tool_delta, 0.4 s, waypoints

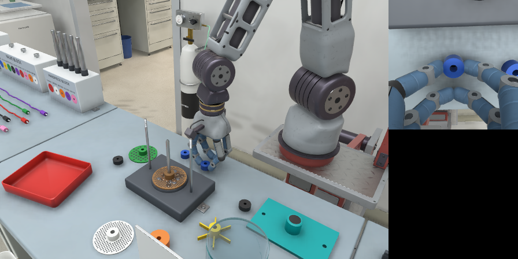R 42 487 622, 0 100 1, -78 0 63, 19, tips 19 -17 146, 18 19 147, -18 6 142, -18 -6 142. Base. Camera 511, 0 53 85, 100 0 0

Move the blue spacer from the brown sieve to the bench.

R500500507500500500502t500499500i500501500m500501500r500499500 B500500500
